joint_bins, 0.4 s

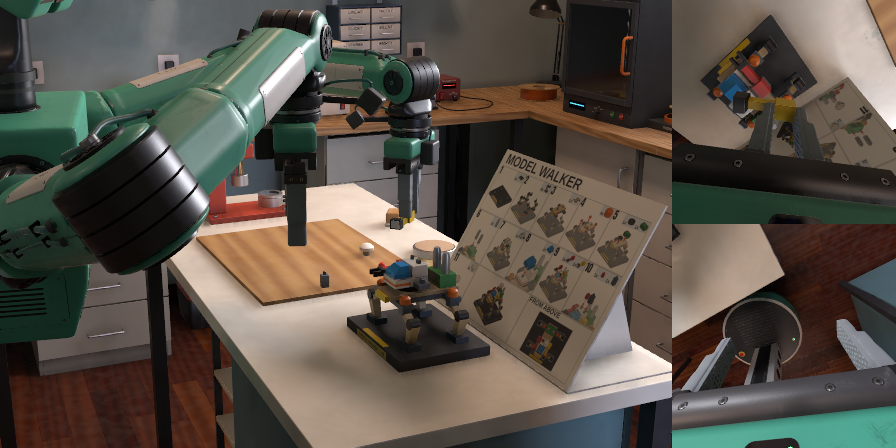R joints 132 66 -101 126 -60 102 -110, 398 -299 1111, 0 0 -100, -14 -99 0, 110. L joints 105 22 -97 81 104 -91 21, 649 73 1009, 0 0 -100, 61 79 0, 21. Torso joints 550. Base. Camera 215 -1369 1425, 20 94 -28, 98 -21 -1

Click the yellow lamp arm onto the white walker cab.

128 128 128 128 128 128 128 255 124 114 132 121 126 128 76 0 127 128 128 128
